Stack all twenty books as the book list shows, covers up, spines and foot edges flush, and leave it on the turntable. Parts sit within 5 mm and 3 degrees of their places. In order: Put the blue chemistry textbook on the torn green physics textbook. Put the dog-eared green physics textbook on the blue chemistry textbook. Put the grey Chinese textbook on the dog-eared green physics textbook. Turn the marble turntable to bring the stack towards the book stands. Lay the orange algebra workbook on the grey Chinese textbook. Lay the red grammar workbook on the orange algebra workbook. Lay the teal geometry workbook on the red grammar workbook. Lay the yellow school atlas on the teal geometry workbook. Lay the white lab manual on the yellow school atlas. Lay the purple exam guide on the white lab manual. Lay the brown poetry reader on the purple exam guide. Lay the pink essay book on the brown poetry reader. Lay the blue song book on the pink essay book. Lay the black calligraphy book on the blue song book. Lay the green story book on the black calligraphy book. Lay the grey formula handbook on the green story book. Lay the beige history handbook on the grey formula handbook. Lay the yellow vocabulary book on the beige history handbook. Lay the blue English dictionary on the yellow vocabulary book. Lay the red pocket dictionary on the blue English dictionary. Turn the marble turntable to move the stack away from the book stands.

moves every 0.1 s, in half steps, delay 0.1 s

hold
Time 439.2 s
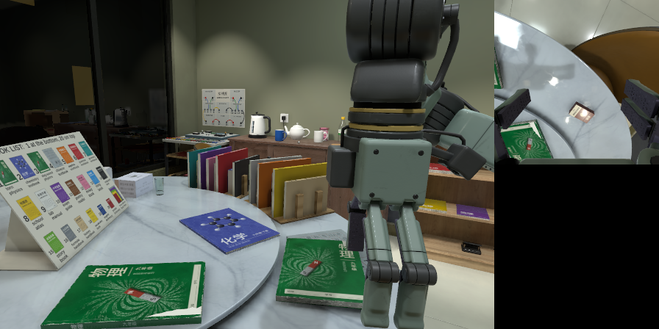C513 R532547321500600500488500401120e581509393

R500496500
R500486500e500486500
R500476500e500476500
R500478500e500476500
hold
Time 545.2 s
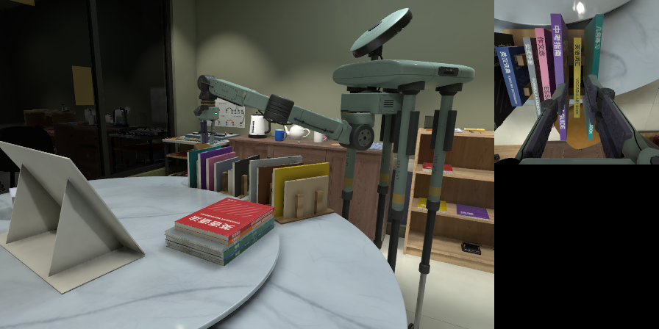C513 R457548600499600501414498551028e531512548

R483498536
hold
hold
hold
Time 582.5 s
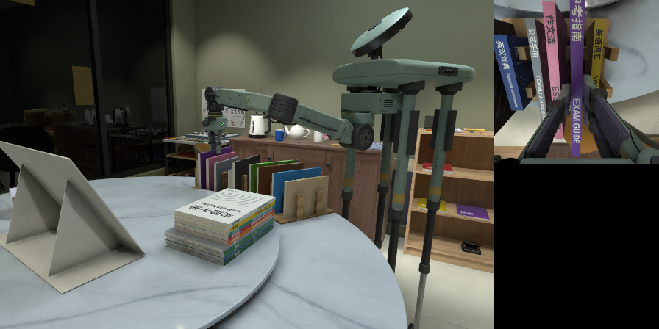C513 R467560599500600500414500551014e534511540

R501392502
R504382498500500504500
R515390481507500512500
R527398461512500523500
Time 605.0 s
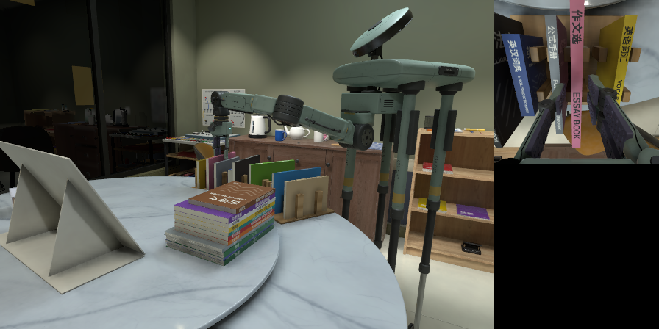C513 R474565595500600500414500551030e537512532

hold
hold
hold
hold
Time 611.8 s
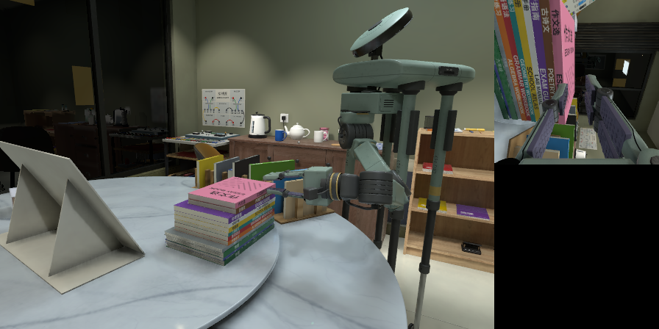C513 R521552446416516552486401508025e620570487

R535456536491500484500e535486497
R517478518
R504494507499502498500
R500500500
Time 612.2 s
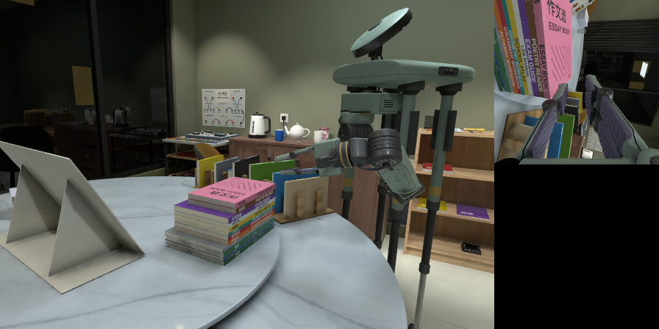C513 R527545453418526550477403513025e625569487

hold
R506502515494502494503
R517504543485506485500
R527506567477510478500
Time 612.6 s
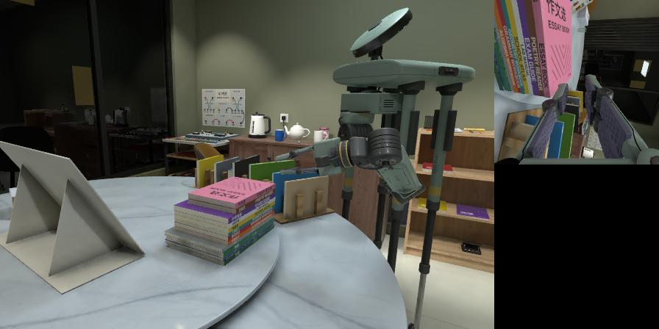C513 R527545454419528551476404515026e625568487

R531508579473514476500
R531512583471514472500
R529512580471514472500
R529510580471516472500
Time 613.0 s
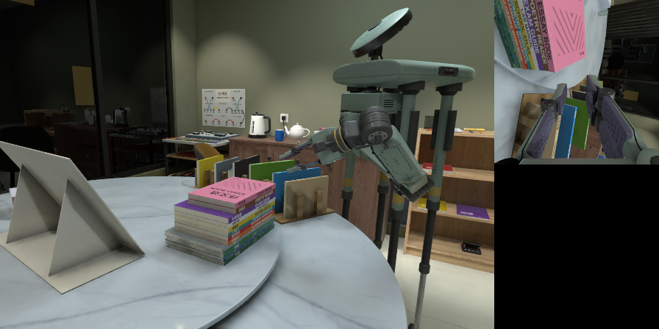C513 R533547469429550550463414534028e633566488

R528510581472516474500
R527510579472514474500
R525510575472514474500
R523510576471514472500e514442492
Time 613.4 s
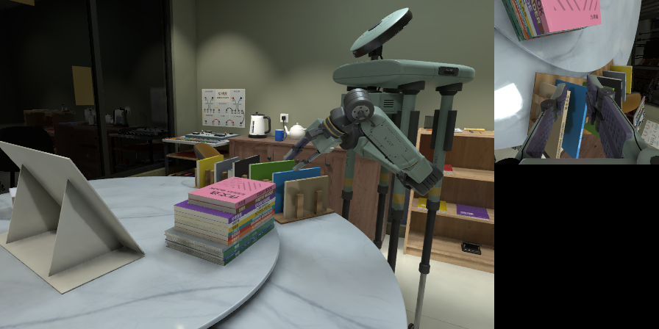C513 R538549485445571543452431554028e638560487

R521510577473514471500e514420492
R519510574473514471500e505418493
R519508569472514474500
R515508567472514474500e495402498
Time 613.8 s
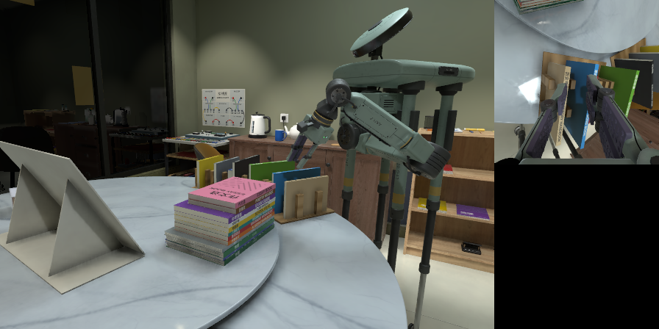C513 R543551501465588531447454571028e641546486

R515508567474514473500e484400500
R514508563474514473500e472398504
R511508558474514473500e466392509
R508508548475512475500e461400512
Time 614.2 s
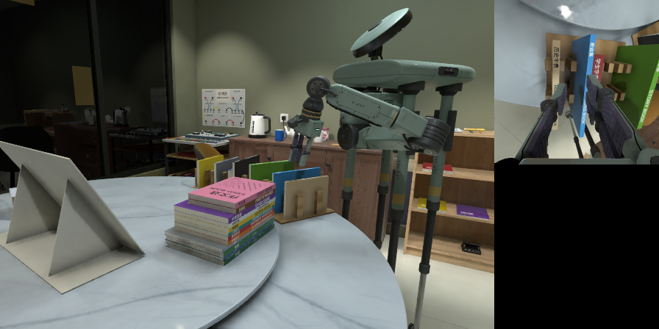C513 R546553514484598515448479583028e637527486

R505506538478510480500
R501506522486506487500
R500502509
hold
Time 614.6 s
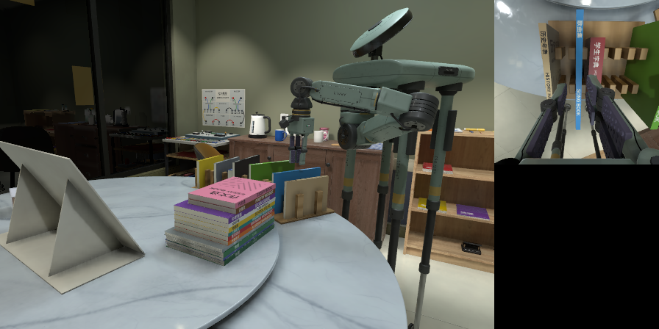C513 R547554522499600500452500588028e629511488

hold
hold
R496518502
R496536502
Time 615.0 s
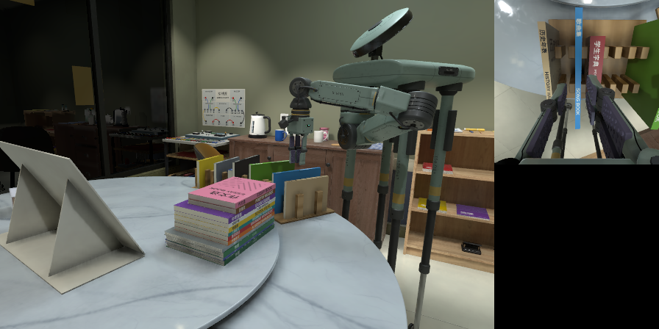C513 R547554522500600500452500588028e629511488

R497544504500502500500
R498540501
R500532500
R500526500
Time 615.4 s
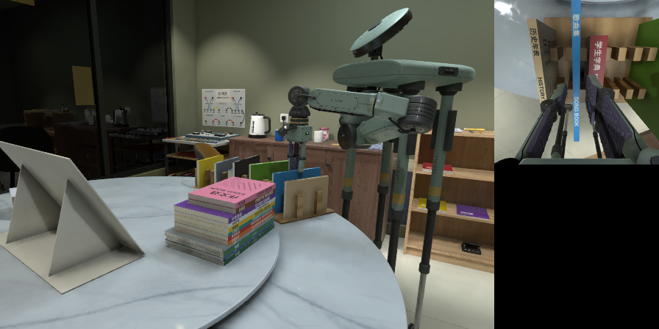C513 R547562523500600500453500588028e628514487

R500516500
hold
hold
R500500500500500500472
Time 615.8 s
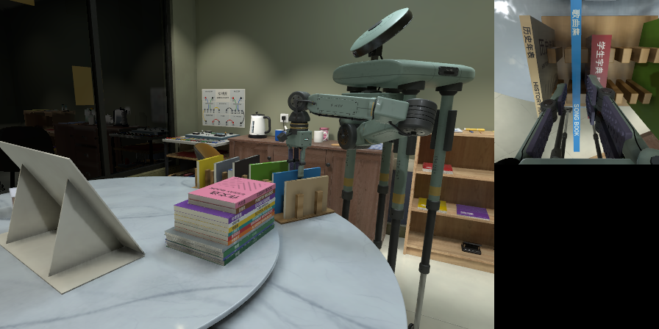C513 R547566523500600500453500588028e629515486

hold
hold
hold
hold
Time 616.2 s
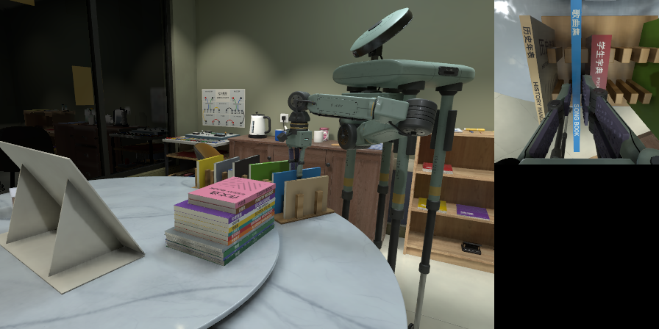C513 R547566523500600500453500588011e629515486

hold
hold
hold
R500492500
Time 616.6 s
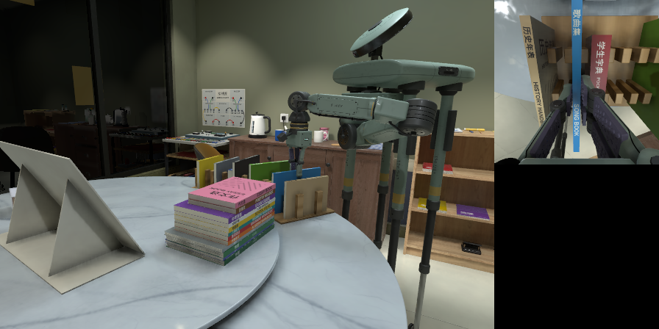C513 R547566523500600500453500588010e629515486

R500462500
R500428500
R500400500
R501396497501500502500
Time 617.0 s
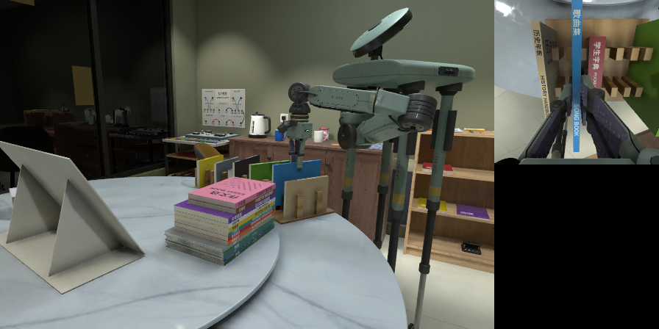C513 R547556523500600500453500588010e628512487

R503414485508496507500
R505444468517492516500
R505468450523490522500
R502482440527490524500e567544502
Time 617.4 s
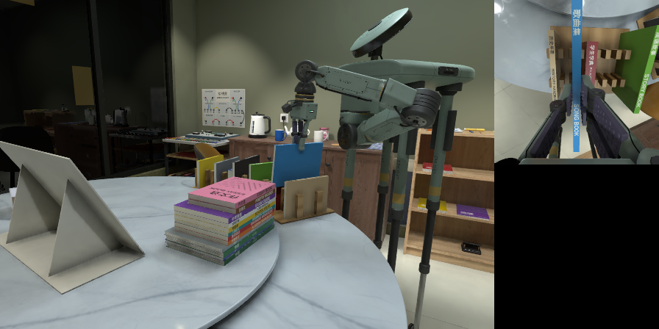C513 R547541519492599508450489586010e632509489

R498490437527490524500e562542505
R495490437525490525500e548552501
R493490436525490525500e529562496
R488490431528490526500e522564495
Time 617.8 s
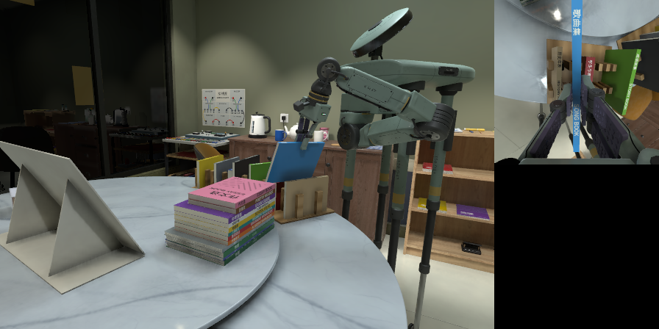C513 R547538506474593525449465578010e643519489

R486488432528490526500e513560495
R485488433528488526500
R483490434528488526500
R478492434528488526500
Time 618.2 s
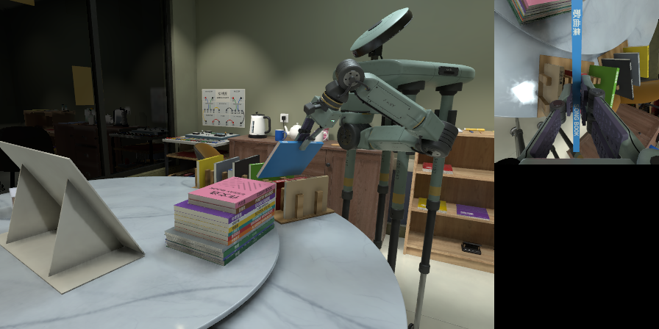C513 R544536492455580540452441565010e646532488

R476500438525490525500
R476506438525490525500
R471514438526490527500
R469520439528488526500
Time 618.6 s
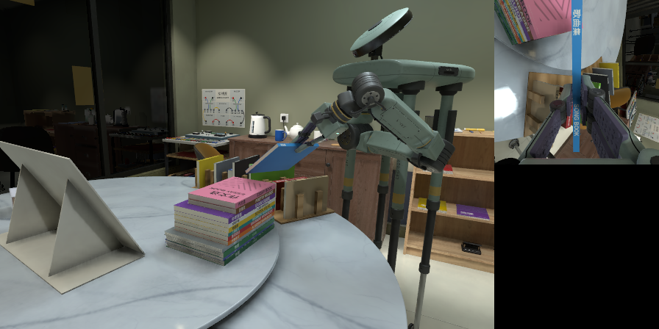C513 R538537477437559551462420546010e643546487

R465524439528488526500
R463524445528490526500
R461524444528490526500
R459524445528488526500
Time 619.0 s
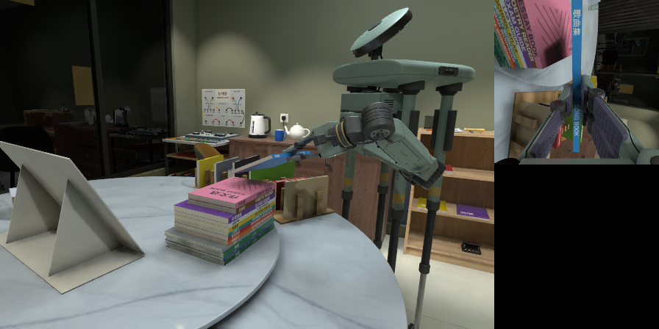C513 R532542466426539555473408529010e639556487

R455522447528488526500
R454520452525490525500
R459518461520492521500
R468514470516492517500
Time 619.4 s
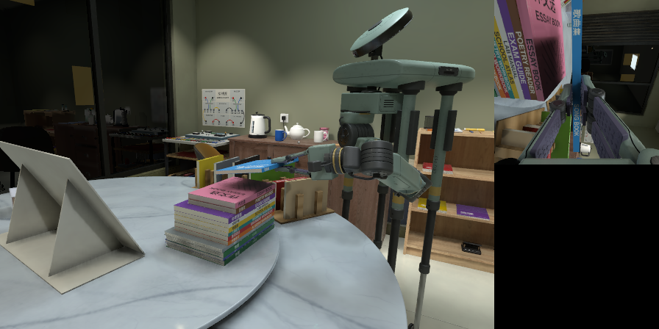C513 R523546456417515554489401510010e630566487

R482506483510494510500
hold
hold
hold
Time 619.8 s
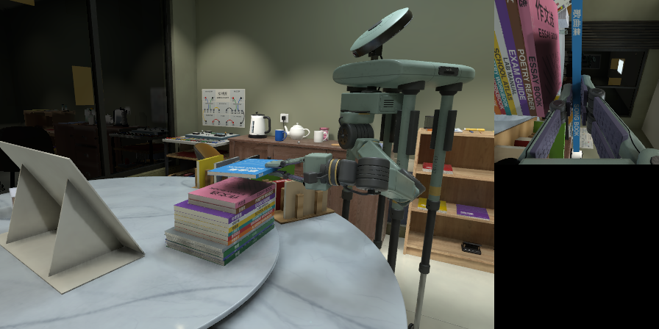C513 R520548452415507552494400504010e625570488

hold
hold
hold
R501498502
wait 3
R487516484503500505500
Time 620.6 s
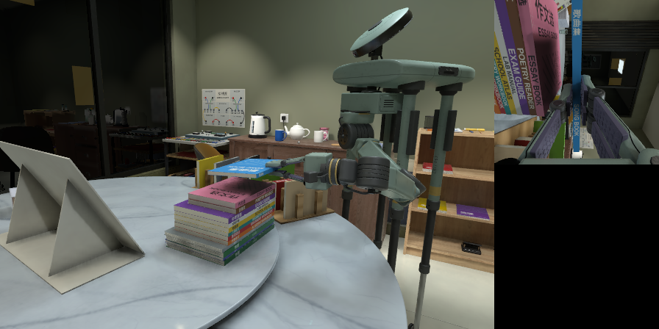C513 R520548453415507552494400504010e626570488

R475534470506500506500
R467548461507500508500
R468548462505500509500
R480544475
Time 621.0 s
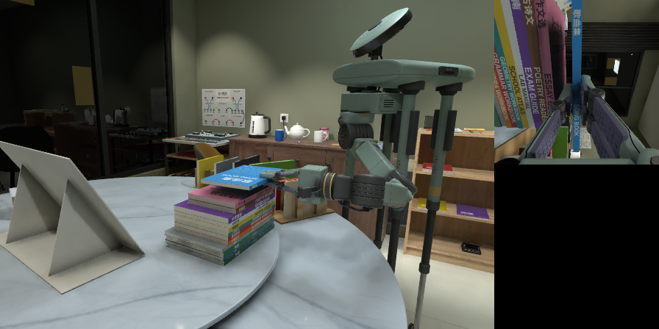C513 R515555447415502553498400501010e619571487

R489536488501498502511
R495522496
hold
hold
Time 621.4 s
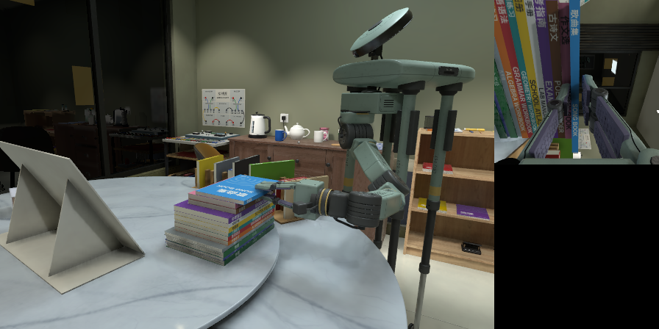C513 R513561444415500553500400500019e613572487

R505500497
R529500482
R549498469499500498500
R540488476495500491500
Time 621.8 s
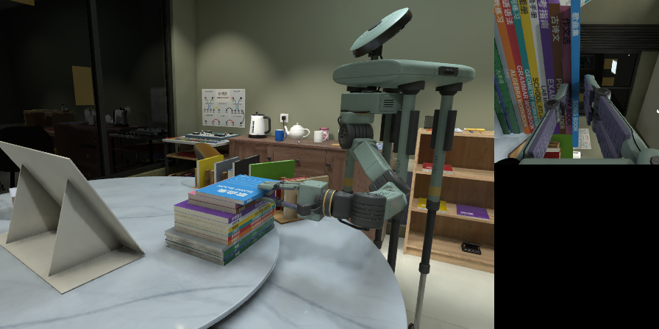C513 R516561442415500552500400500021e614571487

R514478492492500486500
R489480508493500488500
R478492514
R473500517
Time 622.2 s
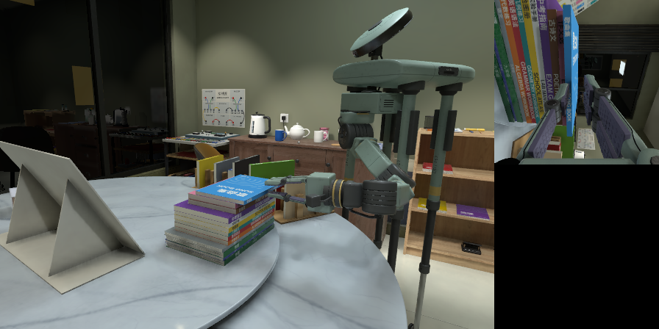C513 R518558441415509552492400504021e616566486

R475500516
R478500514
R482500512
R488500507
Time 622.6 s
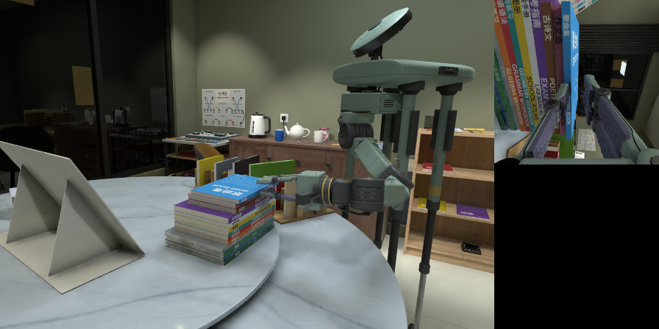C513 R513558444415509552492400504021e615567486

R498498501
R519492492
R539482488499500498500
R551460506493500490500
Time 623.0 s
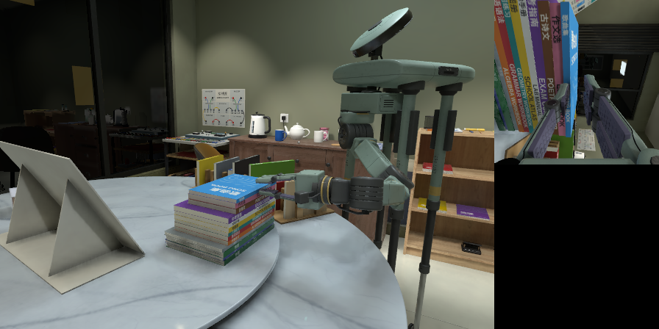C513 R515557444415509552492400504021e615567486

R552442533488500482500
R549436549486502478500
R542444543489502479500
R524466528493500488500
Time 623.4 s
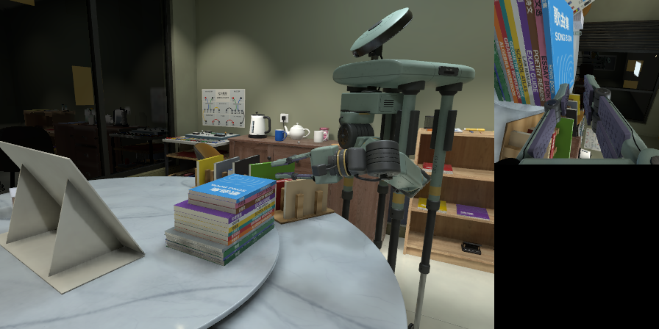C513 R525546450417523551480403512021e627563486

hold
R501502502500502500500
R499500498
hold
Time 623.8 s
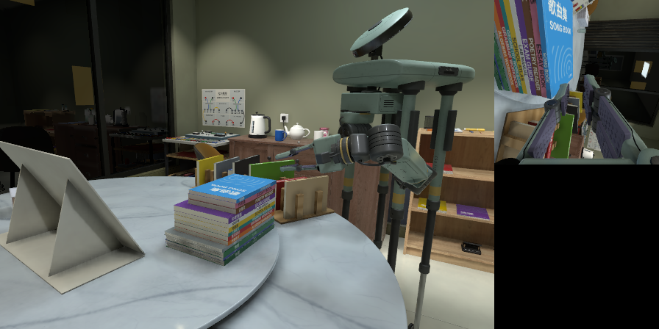C513 R527543452418527550477404514021e632560486

R498500505499500498508
R493502538494500489500
R488504575488500482500
R485506599484500475500
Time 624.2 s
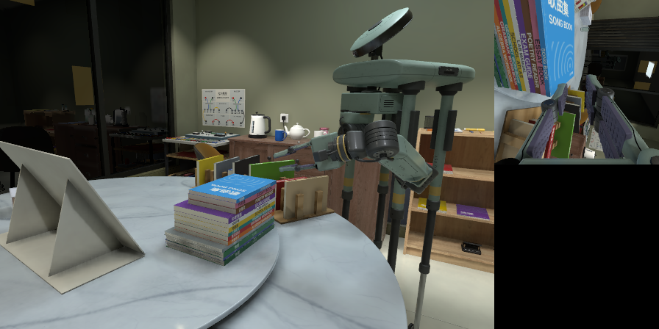C513 R526543457420532550472405516029e633559486

R484510606483500473500
R482512610483500473500
R483512607483500473500
R482510610482500471500
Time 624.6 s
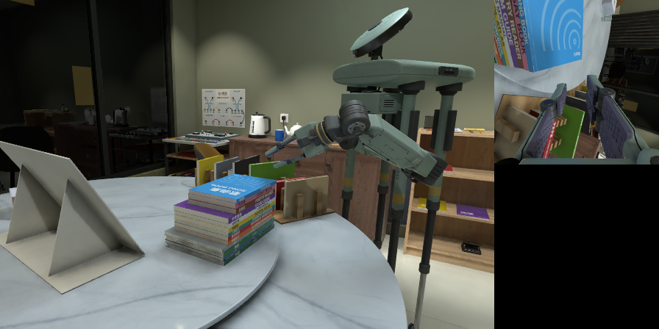C513 R522545479427552544455415527029e640554487

R482510610482500471500
R480510606483500473500
R479510604486500474500
R479510609486500474500
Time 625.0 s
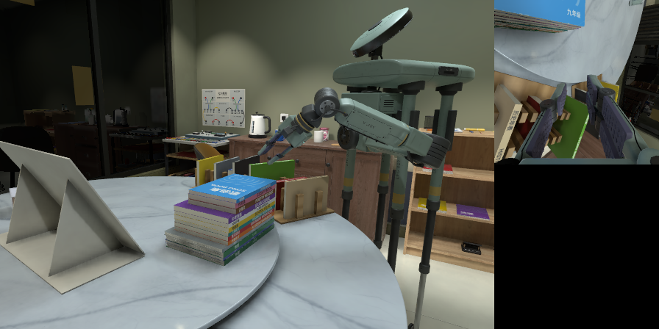C513 R518547501440571536439430537029e640540486

R480510606483502473500
R478508607483502473500
R479508604484500475500
R478510607484500475500
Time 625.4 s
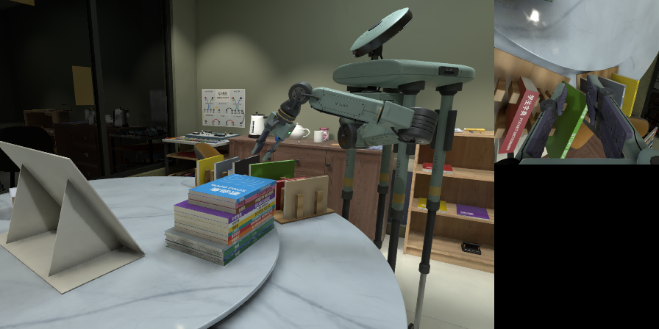C513 R514549523455585527427447544029e629522485

R477510605486500474500e391432518
R476508608486500474500e373456518
R477508605484500475500e361486520
R478508607484500475500e348500530
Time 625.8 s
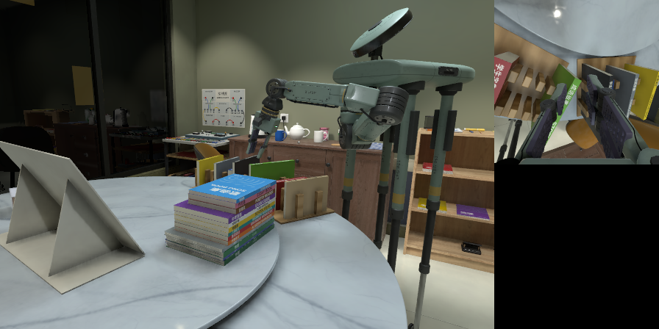C513 R509551545472594517419467549029e607507488

R476510606484500475500e346508542
R476510604484500475500e353498561
R479508600484500475500e373482575
R482506589486500478500e398474576
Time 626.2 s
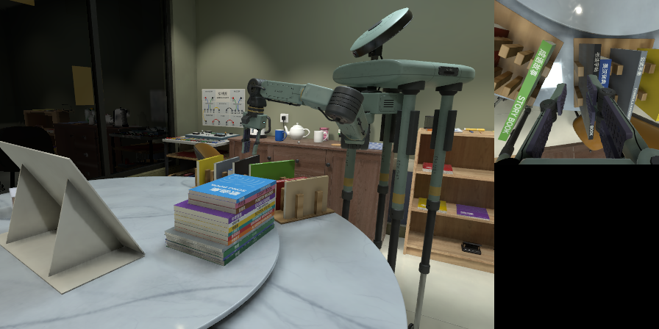C513 R504553569493600504415491551029e570506501

R484506568490500485500
R492504536495500491500
hold
R500500500
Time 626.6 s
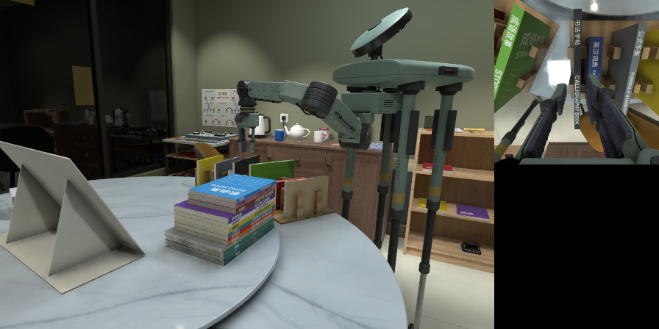C513 R502554578501600499414501551029e560503510

hold
hold
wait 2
R499502498
hold
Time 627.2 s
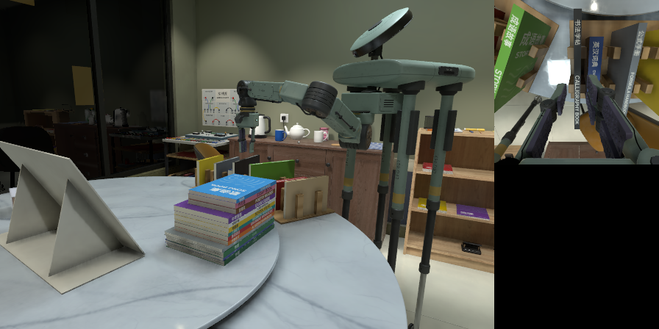C513 R502554578500600500414500551029e560503509

hold
hold
R499518503
R499536503
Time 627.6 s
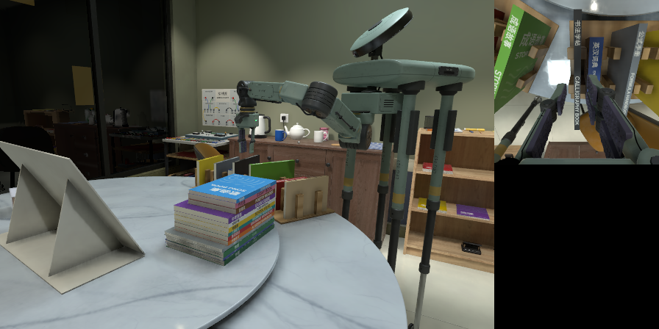C513 R502555578500600500414500551029e560503509

R499544503
R500540500501500502500
R500532500
R500524500
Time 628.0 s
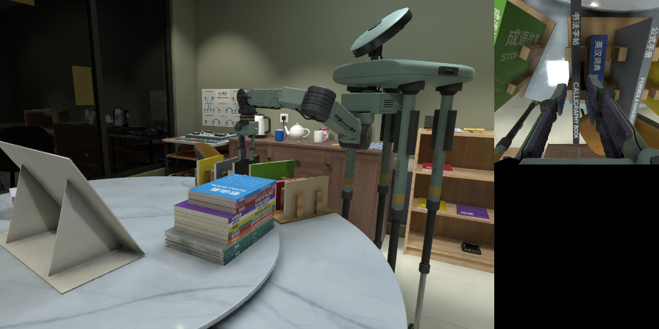C513 R502563578500600500414500551029e559506509

R501516502
hold
hold
R499498498500500500471
hold
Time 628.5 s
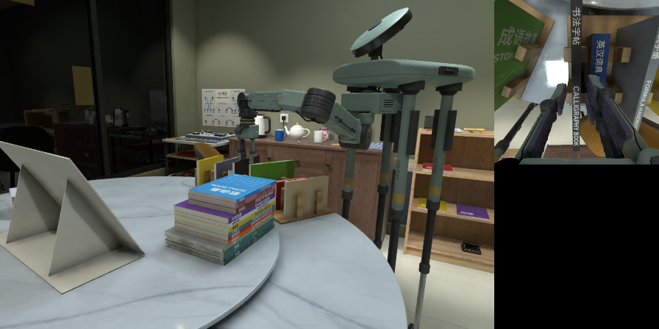C513 R502566578499600500414500551029e559507508

hold
hold
hold
hold
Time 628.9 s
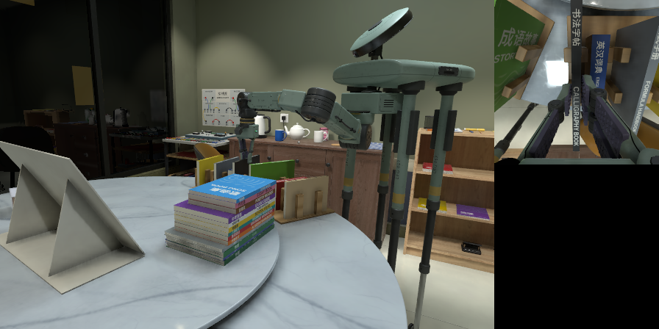C513 R502566578500600500414500551011e559507508

hold
hold
R500494500
R500464500
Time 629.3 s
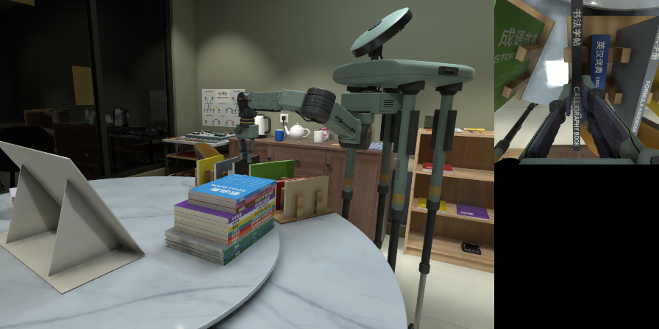C513 R502566578500600500414500551011e559507508

R500428500
R501398502e499480512
R500392496501500502500e497494506
R494416467507500508500e521506480
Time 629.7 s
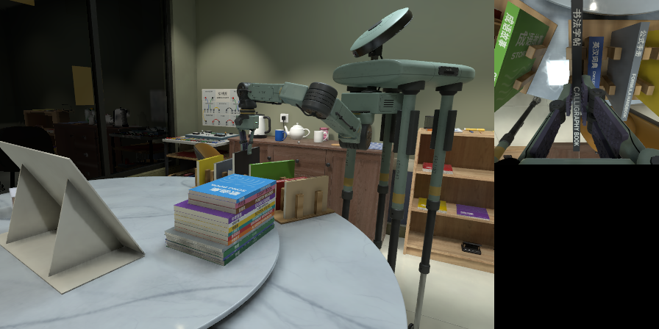C513 R502550578499600500414499551011e559504510

R489450433512500518500e551514452
R485478406516500525500e578536426
R486496394518500529500e592550421
R487504391519500531500e602554427
